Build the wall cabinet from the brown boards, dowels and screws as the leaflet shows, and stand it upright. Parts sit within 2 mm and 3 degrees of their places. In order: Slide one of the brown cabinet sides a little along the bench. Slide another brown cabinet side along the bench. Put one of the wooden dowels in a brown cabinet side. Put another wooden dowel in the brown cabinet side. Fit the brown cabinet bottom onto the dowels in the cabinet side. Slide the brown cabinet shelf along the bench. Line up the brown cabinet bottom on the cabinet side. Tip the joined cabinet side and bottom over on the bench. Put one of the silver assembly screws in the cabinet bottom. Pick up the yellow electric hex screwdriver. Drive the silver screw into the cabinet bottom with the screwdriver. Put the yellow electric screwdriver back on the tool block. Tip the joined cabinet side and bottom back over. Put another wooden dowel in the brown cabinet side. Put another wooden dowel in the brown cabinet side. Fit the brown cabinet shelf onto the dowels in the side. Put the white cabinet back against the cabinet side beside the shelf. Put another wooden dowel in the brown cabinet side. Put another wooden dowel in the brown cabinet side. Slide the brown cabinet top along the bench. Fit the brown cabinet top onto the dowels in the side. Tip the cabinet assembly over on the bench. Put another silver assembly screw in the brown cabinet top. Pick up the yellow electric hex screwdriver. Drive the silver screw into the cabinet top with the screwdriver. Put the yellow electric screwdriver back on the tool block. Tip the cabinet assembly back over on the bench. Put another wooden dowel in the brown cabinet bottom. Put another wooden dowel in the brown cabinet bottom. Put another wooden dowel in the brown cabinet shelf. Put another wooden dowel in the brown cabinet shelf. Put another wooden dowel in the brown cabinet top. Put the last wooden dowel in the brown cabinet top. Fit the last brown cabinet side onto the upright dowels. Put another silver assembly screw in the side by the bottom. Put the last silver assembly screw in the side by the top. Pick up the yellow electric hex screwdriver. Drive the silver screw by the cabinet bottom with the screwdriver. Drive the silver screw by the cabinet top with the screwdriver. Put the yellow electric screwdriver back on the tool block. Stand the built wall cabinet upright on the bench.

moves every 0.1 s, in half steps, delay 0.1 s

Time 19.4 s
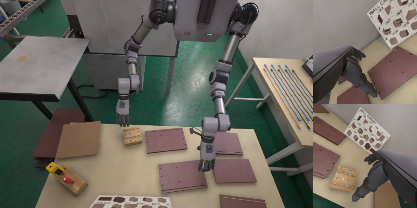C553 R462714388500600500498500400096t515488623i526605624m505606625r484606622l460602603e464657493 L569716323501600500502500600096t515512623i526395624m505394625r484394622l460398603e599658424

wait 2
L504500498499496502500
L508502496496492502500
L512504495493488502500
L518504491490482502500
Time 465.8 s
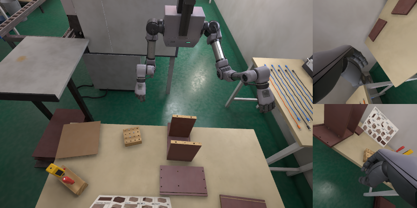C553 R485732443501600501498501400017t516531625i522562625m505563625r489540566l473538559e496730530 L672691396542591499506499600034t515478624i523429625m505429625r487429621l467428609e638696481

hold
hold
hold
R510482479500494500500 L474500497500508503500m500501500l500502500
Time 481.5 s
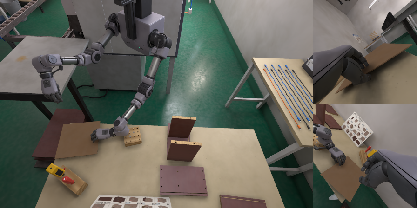C553 R361689404501600497534497406016t515531624i522563625m505562625r489540566l473537560e394670486 L401766378440580492579560511023t515473624i522434626m505434625r487433621l468433609e488709444

Lr500504500
Li499506499m500505500r500504500l501504500
Li499506499m500505500r500504500l501503500
Li499506500m500502500r500504500l501503500
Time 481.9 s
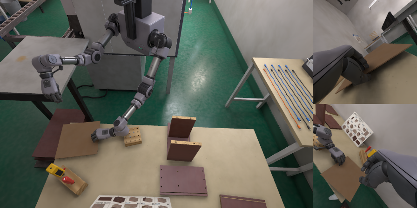C553 R361689404501600497534497406016t515531624i522563625m505562625r489540566l473537560e394670486 L401766378440580492579560511018t515473624i521442625m505440626r488439621l469438609e488709444

Lm500500499r500505500l501503500
Lt500497499i500500499m500502499r501506500l501505500
Lt501492498i500502498m500502499r501506500l501506500
hold
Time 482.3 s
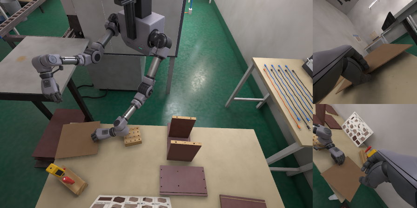C553 R361689404501600497534497406016t515531624i522563625m505562625r489540566l473537560e394670486 L401766378440580492579561511016t515473624i521443625m505441625r489445622l470444609e488709444

hold
Lt501492499i500503499m500502500
Lt501491499i500504499
Lt501490498m500503499r500502499
hold
Lt501490497i500505498
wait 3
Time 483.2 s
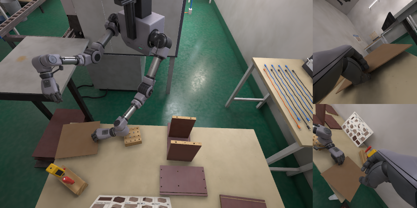C553 R361689404501600497534497406016t515531624i522563625m505562625r489540566l473537560e394670486 L401766378440579492579561511014t515472624i521444625m505441625r489446622l470446609e488709444

hold
L500498500
L500492500
L497486500
L497482500
L498480499
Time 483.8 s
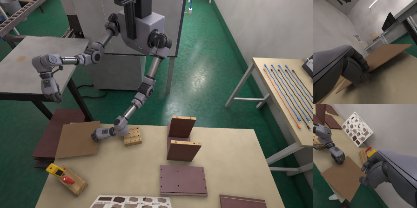C553 R361689404501600497534497406016t515531624i522563625m505562625r489540566l473537560e394670486 L401763378440580492579561511013t515471624i521445624m505442625r489446621l470446609e489711446

L498476499t501490498i500505499m500503499
L496470499
L494466500t500491498m500503499l500501500
L493460499t500491498i500506498m500503500l500502500
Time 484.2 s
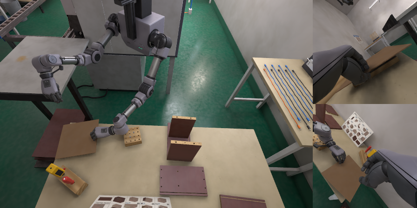C553 R361689404501600497534497406016t515531624i522563625m505562625r489540566l473537560e394670486 L400758378440580492579561511009t516468623i521446625m505443624r489447621l470446609e490712448

L490454499
L486446498
L481442497t501492498i500506498m500504499l500502500
L480444496
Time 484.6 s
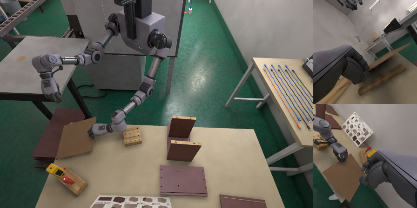C553 R361689404501600497534497406016t515531624i522563625m505562625r489540566l473537560e394670486 L398747378440580492579560511004t515465623i521447624m505445625r489447621l471448609e488713449

L478444495
L477446496t501493498i500505498l500501500
L478454498i500505499l500501500
L487474497t501493498
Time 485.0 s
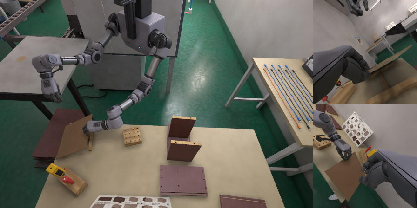C553 R361689404501600497534497406016t515531624i522563625m505562625r489540566l473537560e394670486 L393736377440580492579560511001t515465623i521449624m505447624r489447621l471450609e484711449

L496490499m500502499l500501500
Lt501492498l500501500
Lm500502500
Ll500501500
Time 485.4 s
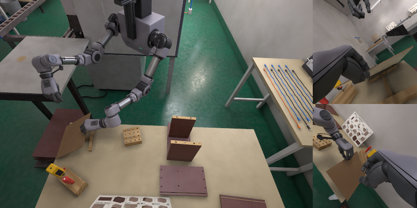C553 R361689404501600497534497406016t515531624i522563625m505562625r489540566l473537560e394670486 L392734377440580492579560511001t515465623i521450624m505448624r489447621l471451609e483710449

Li500505499
L494490498t503478491i499512495m500506497r500503499
L484474497t505462479i498521488m500511494r500504498
L473460495t506461478i498521488r500504498
L465452495t507460477i498522488m500511494r500504498
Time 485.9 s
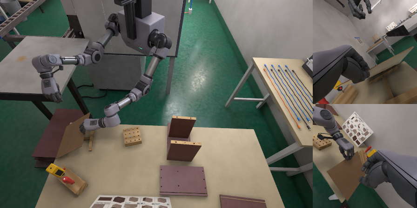C553 R361689404501600497534497406016t515531624i522563625m505562625r489540566l473537560e394670486 L390730376440580492579560511000t514463623i521451624m505449624r489448621l472451609e481708448

L461454493m500512494
L458454494t507460477i498524487l500501500
L458458494t507460476i498525486m500513493r500505498
L461464493t508460475i498526485
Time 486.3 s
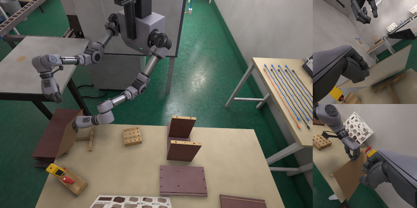C553 R361689404501600497534497406016t515531624i522563625m505562625r489540566l473537560e394670486 L381720375440580492579560511000t514462623i521450625m505449625r489448621l472452609e473701445

L465462495500498494500t508459474i498527484m500514492
L474456497502498486500
L477450496502500478500t508458473i498528483r500505498
L478450495502500476500t508458472i498529482m500514491
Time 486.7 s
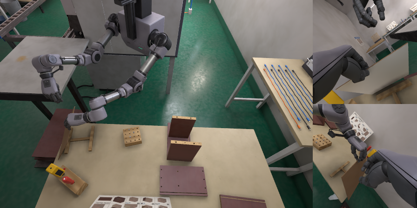C553 R361689404501600497534497406016t515531624i522563625m505562625r489540566l473537560e394670486 L375712374446584493583555512000t515461623i521450625m505450625r489449621l472452609e466692443

L480450496504500477500
L480448499504500480500t509457471i498530481m500515491r500505498
L484450497503500481500t509456470i497531480m500515490
L486456498501500483500
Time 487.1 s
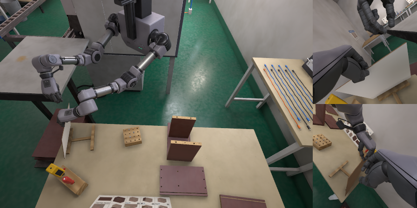C553 R361689404501600497534497406016t515531624i522563625m505562625r489540566l473537560e394670486 L371702374460591495591540513000t515461622i521450625m505450625r489449621l472452609e459678440

L487460497500500487500t509455468i497532479r500506497l500499500
L488466498501500490500
L493478499501500493500t509456468i497534477m500517489
L497490500
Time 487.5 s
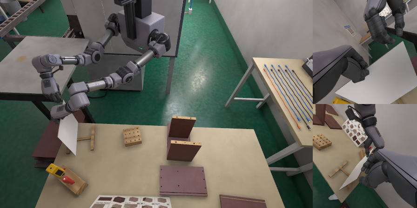C553 R361689404501600497534497406016t515531624i522563625m505562625r489540566l473537560e394670486 L369694373469595496594532513000t515459622i521449626m505449625r489449621l472452609e455668439

L500498500t509455467i497535476
hold
hold
R500494500 L500494500
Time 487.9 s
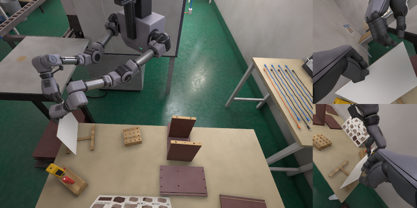C553 R361689404501600497534497406016t515531624i522563625m505562625r489540566l473537560e394670486 L369694373469595496594531513000t515459622i521449626m505449625r489449621l472451609e455667439

R500482500e500482500 L500482500e500480500
R500466500e500464500 L498464499t509456468e500462500
R498454499e500454500 L498450499e500452500
R498454499e500454500 L500452500e500454500
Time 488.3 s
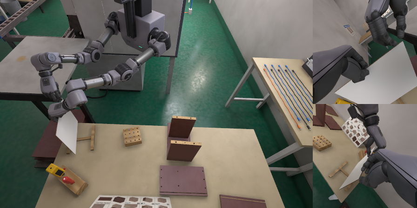C553 R361683404501600497534497406016t515531624i522563625m505562625r489540566l473537560e394664486 L368688373469595496594531513000t515459622i521449626m505449625r489449621l472451609e455661439

R500458500e500456500 L500458500e500456500
R500470500e500468500 L500470500e500466500
R500488500 L500486500
hold
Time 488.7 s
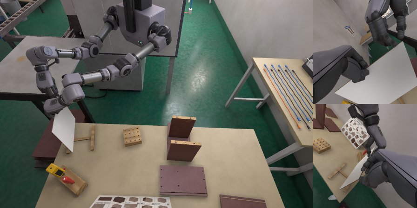C553 R360675404501600497534497406016t515531624i522563625m505562625r489540566l473537560e394657486 L368681373469595496594531513000t515459622i521449626m505450625r489449621l472451609e455654439

hold
hold
Lt508456469i497536475m500518488
B499501500
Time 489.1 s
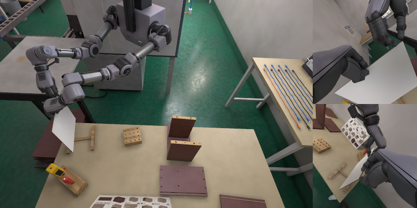C553 R361676404501600497534497406016t515531624i522563625m505562625r489540566l473537560e394657486 L368681373469595496594531513000t515459622i521449626m505450625r489449621l472451609e455654439

B496504499
B491511498
B485518496
B479525495
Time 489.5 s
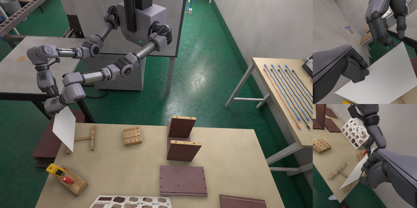C553 R363675404501600497534497406016t515531624i522563625m505562625r489540566l473537560e399657487 L371681374469595496594531512000t515460622i521449626m505450625r489449621l472451609e460654439

B473532494
B469537492
Lt509457470 B465542491
B461547490
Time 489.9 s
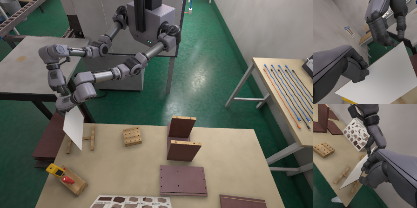C553 R379675408501600497532497405016t515531624i522563625m505562625r489540566l473537560e418657490 L387681377469595497595531510000t515460622i521449625m505450625r489449621l472451609e478654441

B458549490
B456551489
B455553489
B455554489
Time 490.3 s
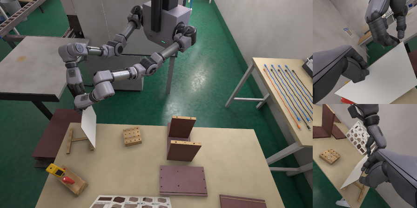C553 R404676413501600497529497404016t515531624i522563625m505562625r489540566l473537560e445657493 L410681382469595498595531507000t516460622i521449625m505450625r489450620l472451609e504654442

B456554489
B457552489
B459548490
Lt508457471i497537474m500518487r500505498 B462545491
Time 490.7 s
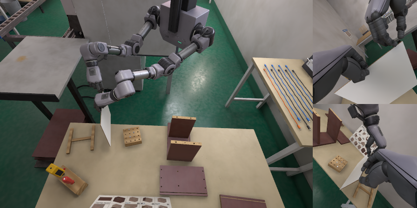C553 R429676416501600497526497403016t515531624i522563625m505562625r489540566l473537560e473657496 L435681385469595499595531504000t516460622i521449625m505450625r489450620l472451609e530654443

B467540492
B472534493
B476528494
B481522495
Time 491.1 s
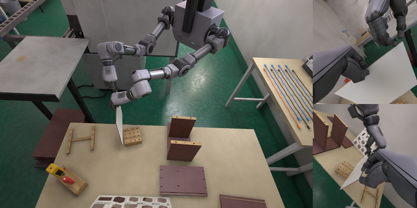C553 R448676418501600497523497403016t515531624i522563625m505562625r489540566l473537560e492657497 L453681387469595499595531502000t515460622i521449625m505450624r489450621l472451609e548654443

B487516497
B493508498
hold
hold
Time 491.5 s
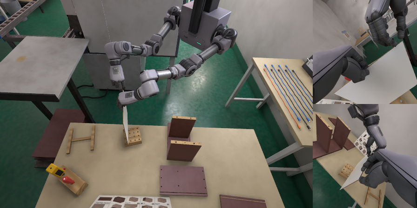C553 R455676419501600497523497403016t515531624i522563625m505562625r489540566l473537560e498657497 L459681388469595500595531501000t515460622i521449625m505450624r489450621l472451609e553654443

hold
hold
hold
hold
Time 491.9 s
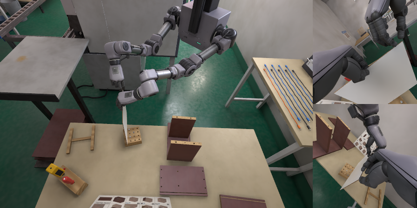C553 R454676419501600497523497403016t515531624i522563625m505562625r489540566l473537560e497657497 L458681388469595500595531501000t515460622i521449625m505450624r489450621l472451609e552654443

L515490479496498502500
L531482453490496502500
L549476432486492504500
L557472423483492504500t507457471i497538473
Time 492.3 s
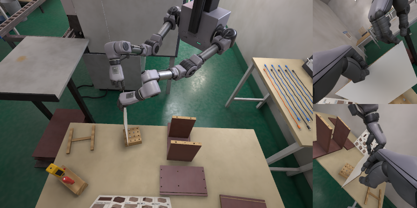C553 R454676419501600497523497403016t515531624i522563625m505562625r489540566l473537560e498657497 L463678382468595495595532502000t515460622i521449625m505450624r489450621l472451609e556656439

L561474421482492503500
L563472422482492503500
L566470425482492503500
L569470430482492503500
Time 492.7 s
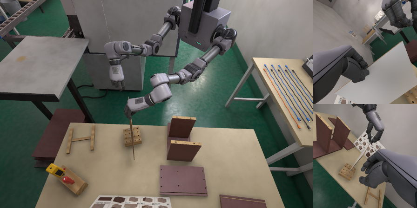C553 R454676419501600497523497403016t515531624i522563625m505562625r489540566l473537560e498657497 L476672364466592480593535503000t515460622i521449625m505450624r489450621l472451609e563659433

L575472432482492500500
L578474435482492500500
L580472436482492500500
L580474442483492499500
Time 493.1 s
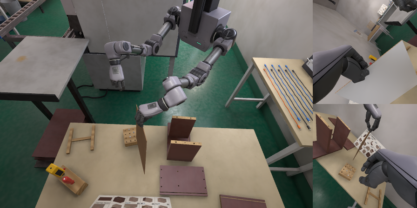C553 R454676419501600497523497403016t515531624i522563625m505562625r489540566l473537560e498657497 L492666349466588466593537504000t515460622i521449625m505450624r489450621l472451609e571662427

L583476447483492496500
L586476450483494496500
L590476452481494495500
L591478457482494493500i496538472m500519486r500506497
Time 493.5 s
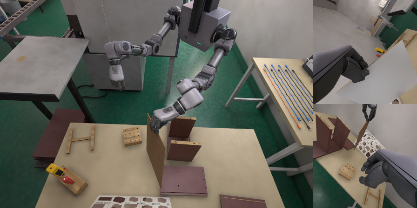C553 R454676419501600497523497403016t515531624i522563625m505562625r489540566l473537560e498657497 L510661337470583454593535504000t515460622i521449625m505450625r489450621l472451609e581665421

L592478462484494494500
L594480466485494493500
L600480471485496490500
L601482475483496489500
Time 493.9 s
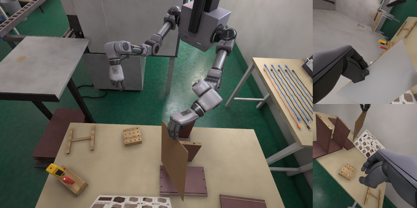C553 R454676419501600497523497403016t515531624i522563625m505562625r489540566l473537560e498657497 L531656329477579443595531504000t515460622i521449625m505450624r489450621l472451609e594668416

L601484483485498487500
L601488488487498487500
L604488494489500485500
L602492502493502484500
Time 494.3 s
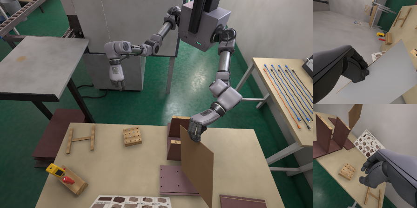C553 R454676419501600497523497403016t515531624i522563625m505562625r489540566l473537560e498657497 L553653325485574434597522503000t515460622i521449625m505450624r489450621l472451609e611670413

L603496511495504481500
L603504521498506480500
L595514533504510480500
L585524545512514479500
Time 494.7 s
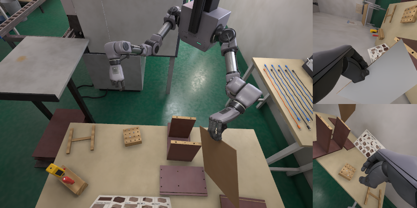C553 R454676419501600497523497403016t515531624i522563625m505562625r489540566l473537560e498657497 L575653328492574433600509499000t515460622i521449625m505450624r489450621l472451609e634668413

L570538556521516481500
L554548563526518485500
L536556566532516490500
L523558566535514493500
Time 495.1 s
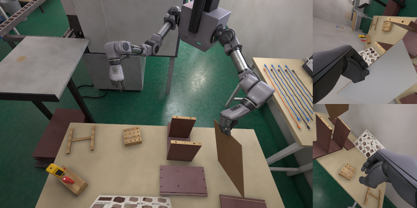C553 R454676419501600497523497403016t515531624i522563625m505562625r489540566l473537560e498657497 L589662341495584445599497487000t515460622i521449625m505450624r489450621l472451609e656662417

L513558566535514496500
L506558565535512498500
L503560565538508501500
L500558565538506501500
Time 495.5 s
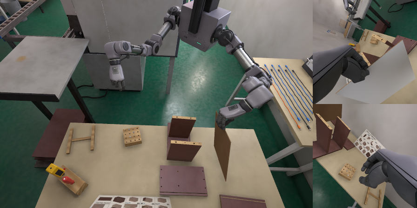C553 R454676419501600497523497403016t515531624i522563625m505562625r489540566l473537560e498657497 L592675356494595469597498477000t515460622i521449625m505450624r489451620l472451609e665658421

L499558564538506501500
L494556563537506502500
L483550554531504503500
L472542539524502502500
